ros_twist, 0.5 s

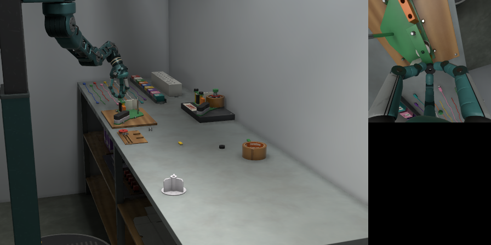R 396 431 900, 0 0 -100, -60 80 0, 19, tips 0 -16 152, 16 9 152, -16 9 152. Base. Camera -117 -2298 1526, 29 92 -27, 95 -30 0

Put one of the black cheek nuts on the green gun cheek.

twist: {linear: {x: 0.000, y: 0.003, z: -0.002}, angular: {x: 0.00, y: 0.00, z: -0.52}}
gripper: {position: 0.004}
thumb: {thumb_x: 0.000, thumb_y: 0.000, thumb_z: 0.000}
index: {index_x: 0.000, index_y: 0.000, index_z: 0.000}
middle: {middle_x: 0.000, middle_y: 0.000, middle_z: 0.000}
cmd_vel: {linear: {x: 0.000, y: 0.000}, angular: {z: 0.000}}
